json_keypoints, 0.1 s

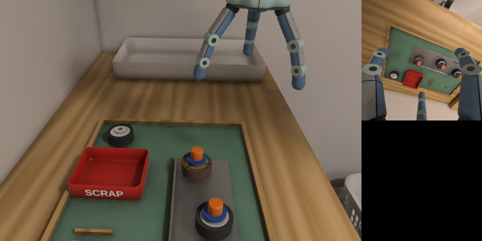R 457 35 243, 1 0 -100, 0 100 0, 142, tips 0 -82 147, 71 41 147, -71 41 147. Base. Camera 477 488 422, 16 -83 -54, -98 -19 1
{"arm": {"points": [456.6, 34.7, 363.3, 457.4, -46.3, 243.3, 457.4, 115.8, 243.4], "thumb": [0.0, -81.8, 146.7], "index": [70.7, 40.8, 146.7], "middle": [-70.7, 40.7, 146.8]}, "base": [0.0, 0.0, 0.000]}

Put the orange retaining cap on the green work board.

{"arm": {"points": [462.3, 34.6, 360.9, 462.3, -46.4, 240.9, 462.3, 115.7, 240.9]}, "base": [38.2, 0.0, 0.000]}
